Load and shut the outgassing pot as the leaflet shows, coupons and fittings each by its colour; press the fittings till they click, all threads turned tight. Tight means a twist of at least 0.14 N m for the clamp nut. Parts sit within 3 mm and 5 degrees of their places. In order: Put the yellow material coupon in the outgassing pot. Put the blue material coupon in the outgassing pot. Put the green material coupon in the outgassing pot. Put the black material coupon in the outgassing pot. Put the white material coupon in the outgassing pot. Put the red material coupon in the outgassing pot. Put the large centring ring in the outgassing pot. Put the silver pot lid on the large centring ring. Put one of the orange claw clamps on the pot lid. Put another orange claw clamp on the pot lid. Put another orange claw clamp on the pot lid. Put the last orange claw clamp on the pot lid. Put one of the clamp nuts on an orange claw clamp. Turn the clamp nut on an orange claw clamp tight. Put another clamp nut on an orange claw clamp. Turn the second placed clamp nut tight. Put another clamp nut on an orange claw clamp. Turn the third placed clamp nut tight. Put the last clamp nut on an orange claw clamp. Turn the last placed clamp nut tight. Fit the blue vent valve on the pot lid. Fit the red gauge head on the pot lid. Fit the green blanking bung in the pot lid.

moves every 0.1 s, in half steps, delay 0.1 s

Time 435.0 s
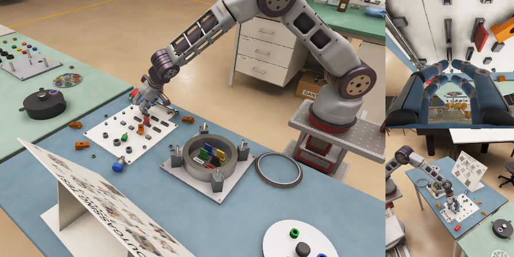C540 R455656467459586531440501420003t518492647i518511647m482509647r482489646e558548452

Rt500500499i500500499r500505500
Ri500500499r500505500
Rt500506497i500493497m500494497r500504498
Rt500510497i500488496m500489495r500508496
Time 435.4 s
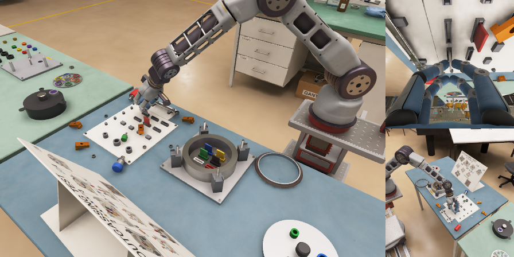C540 R455656467459586531440501420002t518492647i518511647m482506648r482492647e558548452

Rt500512495i500484493m500485492r500512493
hold
Rt500510495i500484493
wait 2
R501476498
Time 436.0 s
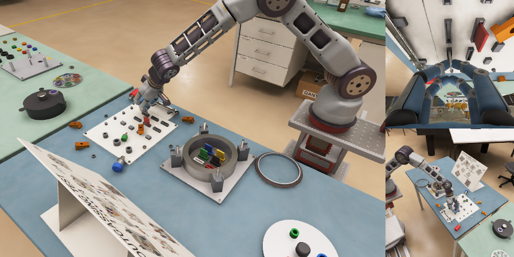C540 R455656467459586531440501420000t518495647i518510647m482504646r482493646e558548452

R507454492499500502500
R529450463501500503500
R552460435503500503500
R567468414505500504500
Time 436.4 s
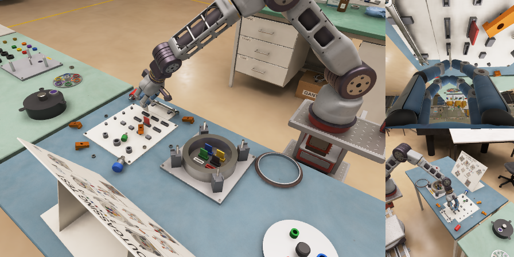C540 R458648463458585532440500420000t518495647i518510647m482504646r482493646e562543450

R573478410504502506500
R575482404504500506500
R574480406504500506500
R575482404504500506500
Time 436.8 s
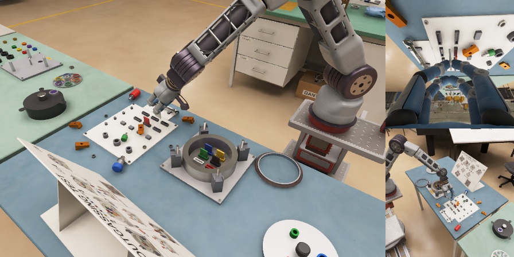C540 R473643444454582535440501420000t518495647i518510647m482504646r482493646e574533440

R575482404504500506500
R574482406506500506500
R574482406507500504500
R575486404505500504500
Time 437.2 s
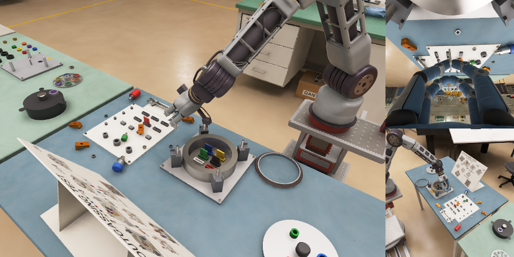C540 R489638424450578538441501420000t518495647i518510647m482504646r482493646e585528430

R574492406503502505500
R567516416503502505500
R554540431503500503500
R532556460
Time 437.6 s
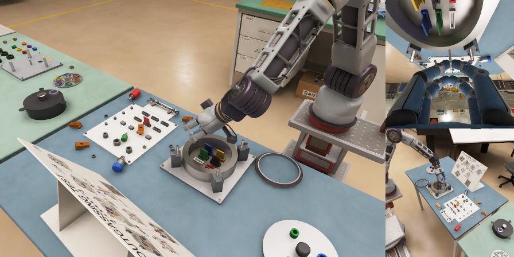C540 R505637404447574540440500420000t518495647i518510647m482504646r482493646e593526420

R513552485
R503532499
R500512500
hold
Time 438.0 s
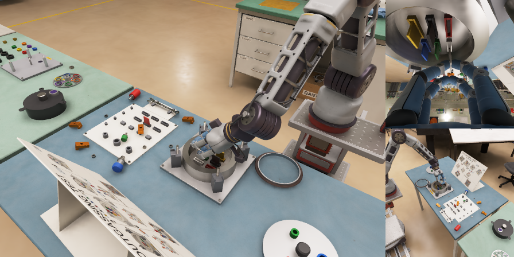C540 R509647399446574541440501420000t518495647i518510647m482504646r482493646e591531414

hold
R501506503497502501500
R503512505497504503500
R503514503
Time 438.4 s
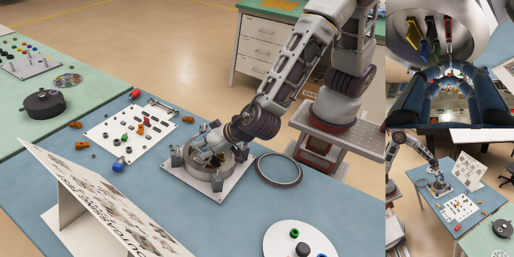C540 R509648399446574541440500420000t518495647i518510647m482504646r482493646e591531414

R502514501
R503514499
R503512499499500497500
R497510501492500491500
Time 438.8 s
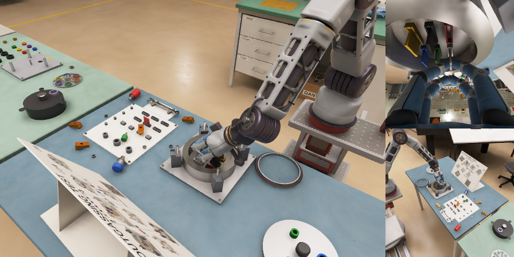C540 R510651399446574541439499421000t518495647i518510647m482504646r482493646e590532413

R492508506487500483500
R489506509485500481500
R489504507487500481500
R494502504491500489500
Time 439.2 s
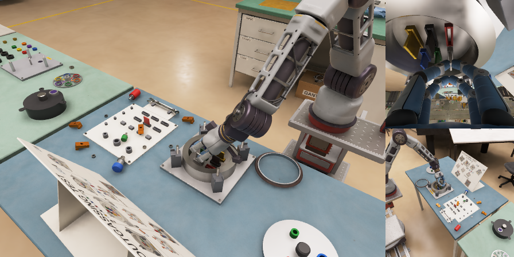C540 R509653400454582535439499421000t518495647i518510647m482504646r482493646e588532416

hold
hold
hold
Rt500505498i500492497m500493497r500506497
Rt500499500i500499500m500499500r500501500
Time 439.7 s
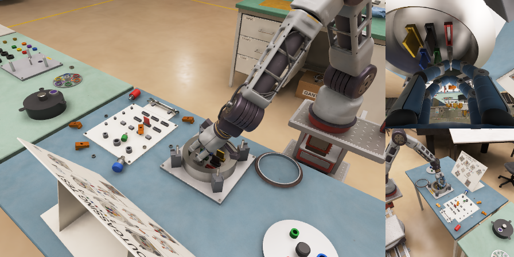C540 R508654400458585532439499421000t518495647i518510647m482504646r482493646e587531418

Ri500501500m500501500r500499500
hold
Rt500500499i500501499m500501499r500499499
Rt500499500i500501500
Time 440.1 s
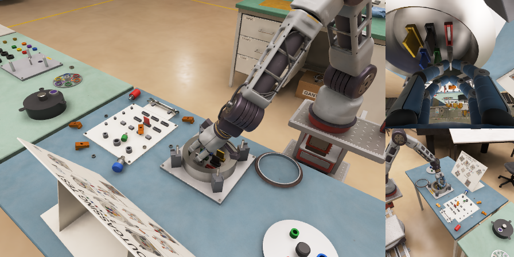C540 R508654400458585532439499421002t518493647i518511647m482506647r482491646e587531418

Rt500495500i500505500m500505500r500496500
Rt500493500i500506500m500507501r500495501
Ri500504500
Ri500501500m500504500
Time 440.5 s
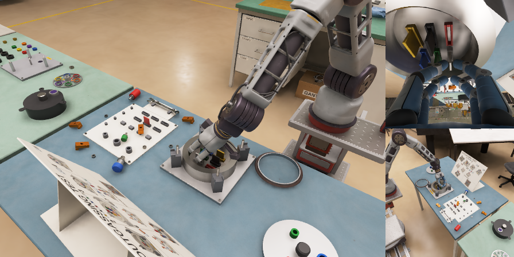C540 R508654400458585532439499421010t518489647i518515647m482510646r482488646e587531418

Ri500498500m500502500
hold
Ri500498500m500501500
hold
hold
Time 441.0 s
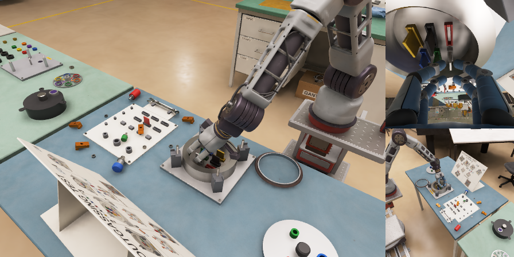C540 R508654400458585532439499421013t518486647i518515647m482514647r482486647e587531418

R499478502
R494454506t500499500i500501500m500501500r500499500
R476438524
R455442542
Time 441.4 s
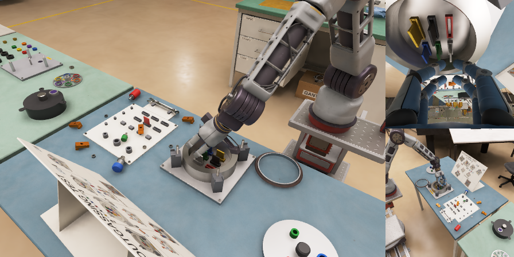C540 R507647402458585532439499421013t518485647i518515647m482514647r482486647e589529420

R436462563
R423486578
R416502585501498498500
R417506583
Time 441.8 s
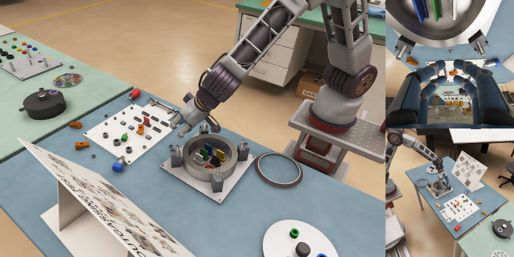C540 R493641416459586532439500421014t518485647i518515647m482515647r482485647e586528428

R417508583
R417506583
R417508583502498501500
R418508581
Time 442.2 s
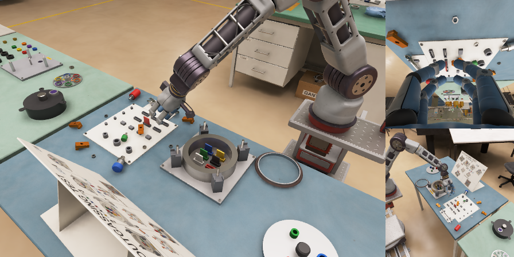C540 R474642434459586531439500420014t518485647i518515647m482515647r482485647e575534436

R421512578
R429516572
R453530550
R475536526
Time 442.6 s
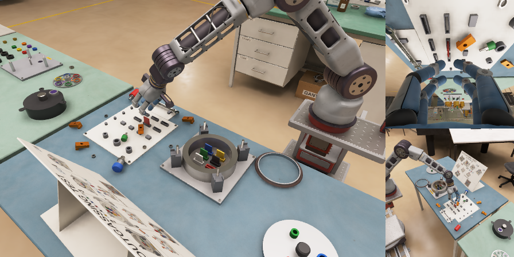C540 R458645450459586532440501420014t518485647i518515647m482515647r482485647e564542443

R491526508
hold
hold
hold
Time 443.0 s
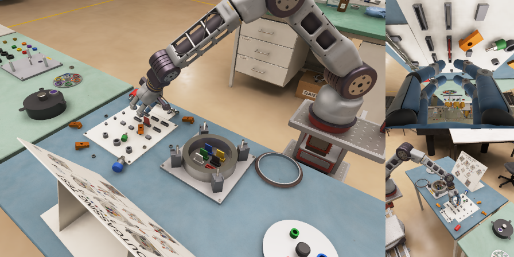C540 R456650452459586532440501420014t518485647i518515647m482515647r482485647e561546444

R501510498
R501520498
R501524498
R500520500
R500516500
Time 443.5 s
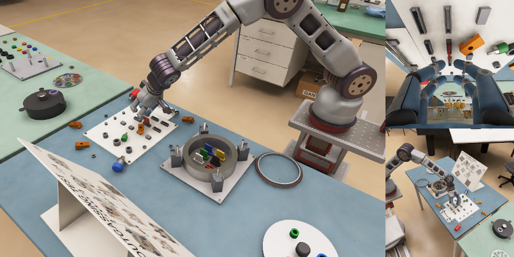C540 R456653452459586532440501420014t518485647i518515647m482515647r482485647e560547444

R500510500
R500506500
hold
hold
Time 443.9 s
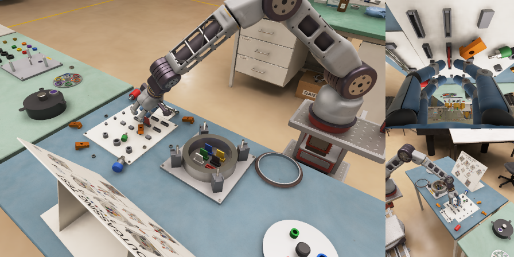C540 R456656452459586532440501420014t518485647i518515647m482515647r482485647e559549444

Rt500502500i500498500m500498500r500502500
Rt500505500i500494500m500495500r500505500
Rm500495500
Rt500505500i500494500m500495500r500505500
Rt500505500i500494500m500495500r500505500
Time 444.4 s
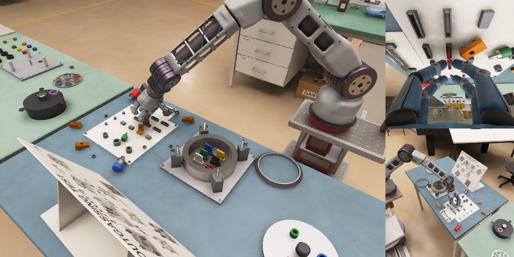C540 R456656452459586532440501420006t518489647i518511647m482511647r482489647e559549444

Rt500505500i500494500m500495500r500505500
Rt500502499i500497498m500498499r500502499
Rt500504498i500492496m500494497r500506497
Rt500508495i500487493m500490494r500510494
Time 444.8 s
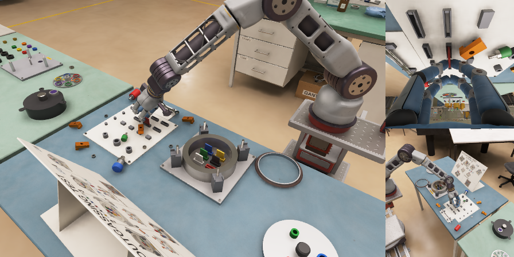C540 R456656452459586532440501420001t518491647i518508647m482507647r482493647e559549444

Rt500509495i500486493m500488494r500512494
Rt500510495i500486493
Rt500509496
Ri500486494
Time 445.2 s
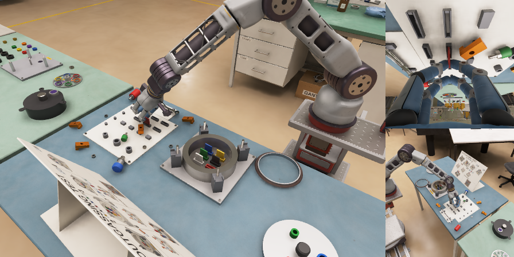C540 R456656452459586532440501420000t518492646i518507646m482506645r482494645e559549444

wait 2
R501478498
R506456494
R527450473498500499500
R552460449497500497500
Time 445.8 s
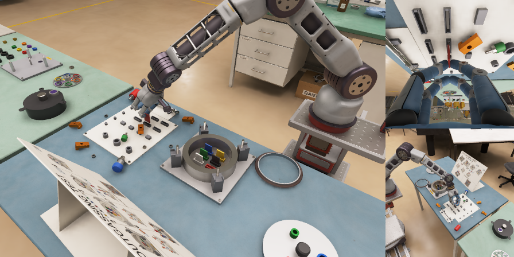C540 R457650450459586531440501420000t518492646i518507647m482506645r482494645e561546444

R571468430497500495500
R577478424496500492500
R578482420496500492500
R579482422496500492500
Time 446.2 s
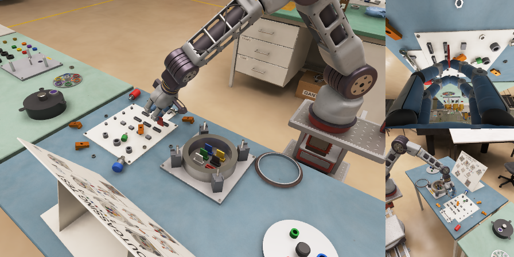C540 R473644435462588529440501420000t518492646i518507647m482506645r482494645e571537439

R580482421494500492500
R580482421492500491500
R580484421495502490500
R580484421494502492500
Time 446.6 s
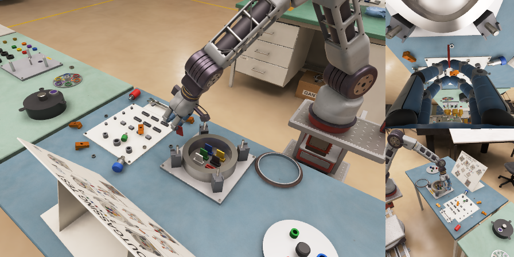C540 R491640418466591526440501420000t518492646i518507647m482506645r482494645e582529433

R578486420494500492500
R577494424496500492500
R568520431496500492500
R556544444
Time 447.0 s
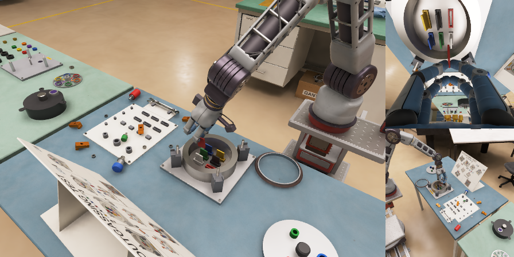C540 R508638401471593523440501420000t518492646i518507647m482506645r482494645e591525427

R531554468
R512550489
R503530499
R500510500498500499500
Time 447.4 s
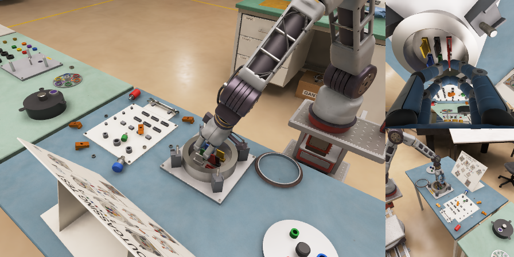C540 R514648396473593523440502420000t518492646i518507647m482506645r482494645e590528422

hold
R500500500
hold
R499506502497500501500
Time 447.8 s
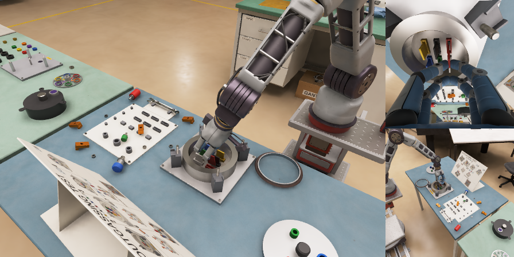C540 R514649396473594522440501420000t518492646i518507647m482506645r482494645e590528422

R499512502
R499514502497502501500
R500514500
R497512501
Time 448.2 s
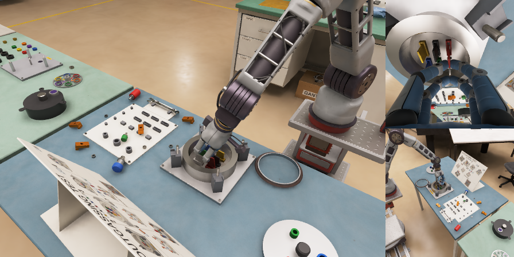C540 R514651396472594521439499421000t518492646i518507647m482506645r482494645e589528422

R497512501501500503500
R502510501508500509500
R510506495513500517500
R511504491517500520500
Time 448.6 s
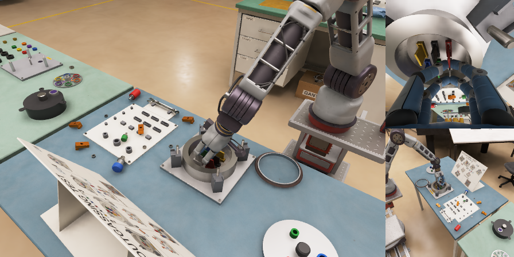C540 R514654396468592524439499421000t518492646i518507647m482506645r482494645e588530420

R509502492515500519500
R506502496
hold
hold
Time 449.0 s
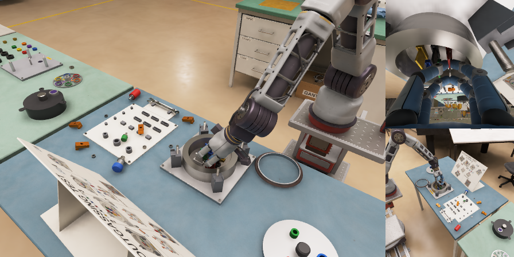C540 R515654395458585531439499420000t518492646i518507647m482506645r482494645e590530416

hold
Rt500505498i500493497m500494498r500506498
Rt500501500i500499500m500499500r500501500
Rt500499500i500501500m500501500r500499500
hold
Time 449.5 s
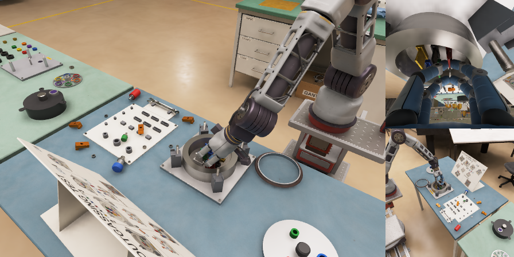C540 R515654395458585531439499420001t518491647i518508647m482507646r482493646e590530416

Rt500499499i500501499m500501499r500499499
Rt500499500
Rt500496500i500504500m500504500r500496500
hold
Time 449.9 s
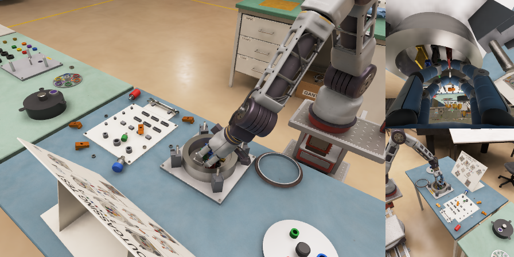C540 R515654395458585531439499420004t518490646i518510646m482508645r482492645e590530416

Ri500504500m500504501r500496501
Rm500503501r500497501
hold
Rm500502500r500498500
hold
Rm500501500r500499500
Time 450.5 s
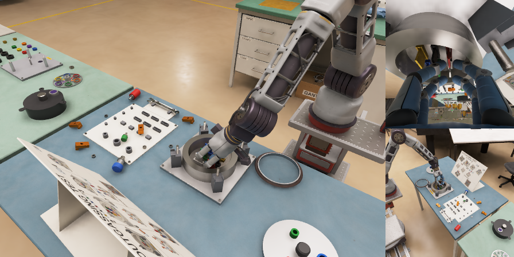C540 R515654395458586531439499420011t518486646i518514646m482513646r482487646e590530416

hold
R500492500
R500476500
R504458499t500496500i500504500m500504500r500496500
R513444500t500492500i500507500m500508500r500492500
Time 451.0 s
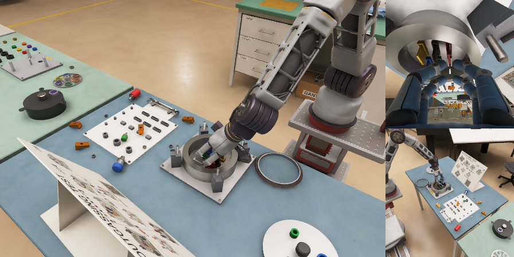C540 R515650395458585531439499420012t518486646i518514646m482514646r482486646e592529416

R530438499497502497500t500490500i500510500m500510500r500490500
R552442500492506491500t500489500i500511500m500511500r500489500
R573456502492508487500t500489500i500512500m500512500r500488500
R584474501488508484500t500489500i500512500m500512500r500488500
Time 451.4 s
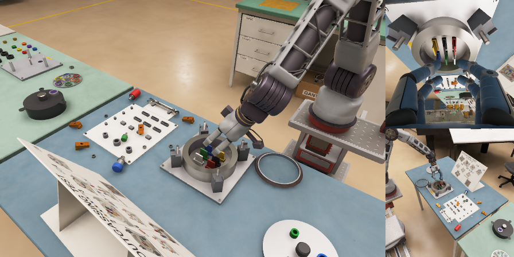C540 R524638395462588529437499422035t518474647i518525647m482525646r482475646e601522422

R588492501487510481500t500489500i500512500m500512500r500488500
R590502501485512481500t500489500i500512500m500512500r500488500
R590508501483512480500t500489500i500512500m500512500r500488500
R589510503481512479500t500489500i500512500m500512500r500488500
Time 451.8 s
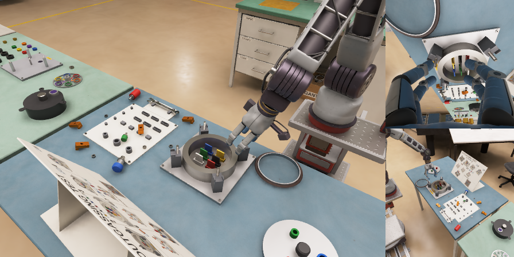C540 R544636395476595522432499427063t518460647i518539647m482539647r482461646e611516429

R587518503481512479500t500492500i500509500m500509500r500491500
R587524503483512480500
R584536501485512482500
R577548502484510484500
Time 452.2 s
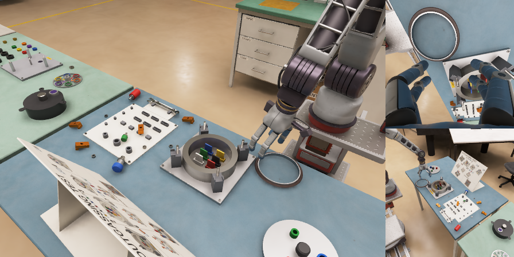C540 R563641396491599511425500433082t518451647i518549647m482549647r482451647e618513435

R562558503487508488500
R543562503490506491500
R525558502494504494500
R510548501
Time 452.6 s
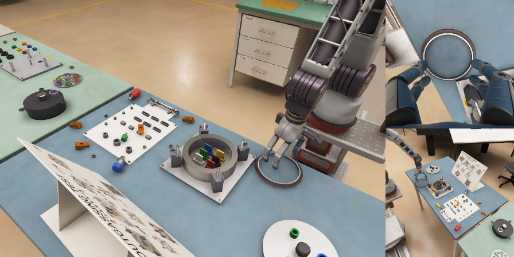C540 R575653396499600503422501438083t518450647i518550647m482550647r482450646e616514433

R503532499
hold
hold
hold
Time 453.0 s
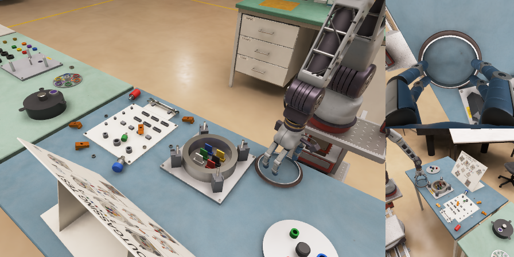C540 R576659396500600502422501438083t518450647i518550647m482550647r482450646e612516429

hold
R500512500
R500524500
R500526500
R500522500
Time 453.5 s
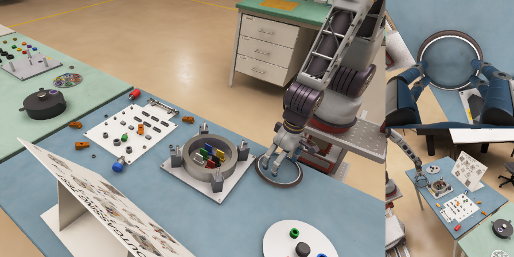C540 R576661396500600502422501438083t518450647i518550647m482550647r482450646e610517427

R498518499
R500512500t500499500i500501500m500501500r500499500
Rt500495500i500504500m500504500r500496500
R500502500t500493500i500507500m500507500r500493500
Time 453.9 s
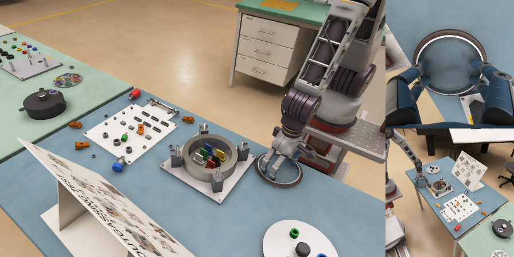C540 R576665396500600502422501438084t518450647i518550647m482550647r482450647e607519425

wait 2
Rm500504500
Rt501497500i500503500r500496500
Ri500504500m500505500
Rt501496499i500504499r500495499
Ri500505499m500506499r500494499
Rt500495499m500507499
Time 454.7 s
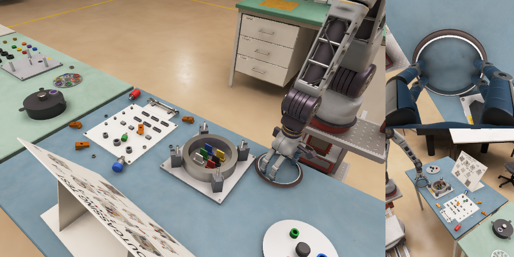C540 R576665396500600502422501438093t519445647i518554647m482554647r482446647e607519425

Ri500506499r500493499
Rm500508498
Rt500494500i500507499m500509498r500492499
hold
R500496500t500493499i500508499m500510498r500491499
R500476500m500511498
R500452500i500509498r500490498
R500422500500498500500t501492498m500512497
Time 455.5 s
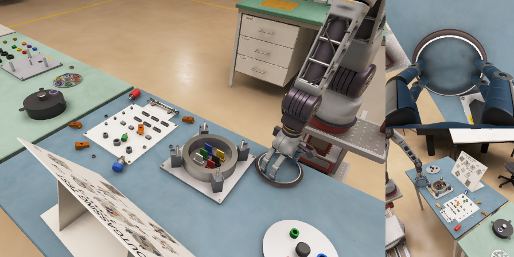C540 R576663396500600502422501438093t518445647i518554647m482553647r482446647e609518426

R496402501500494500500i500510498m500513497
R480392502500492500500i500511498r500489498
R459400504500490500500t500491499m500514497
R426428508500488500500i500512498m500515497r500488498
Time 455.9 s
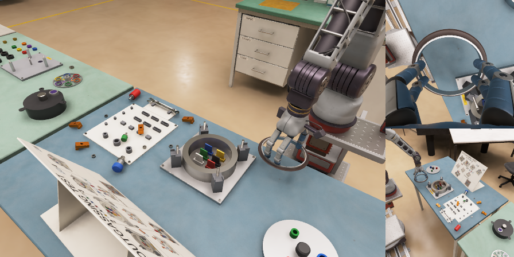C540 R574643396500600501424501435093t519445646i518554647m482553647r482446647e621511438

R398460510500486500500
R383490511503486499500t500490498m500516497r500487497
R381506512502486501500i500513497m500517497
R379518512500486500500t500489498i500514497r500486497
